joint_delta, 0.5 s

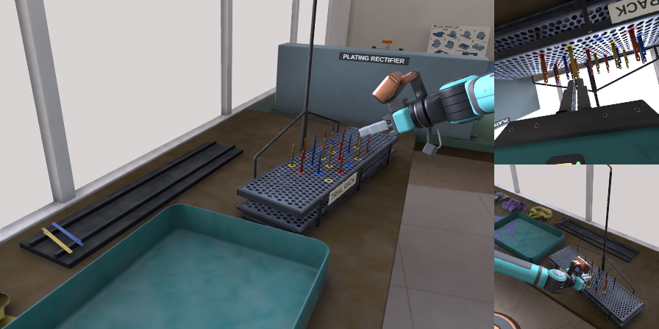R joints 36 -9 123 72 40 -92, 636 -252 142, 86 13 -50, -14 99 2, 5. Base. Camera 189 600 438, 65 -65 -39, -70 -72 2

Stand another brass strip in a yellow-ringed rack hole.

R501508516526493464501 B500500500
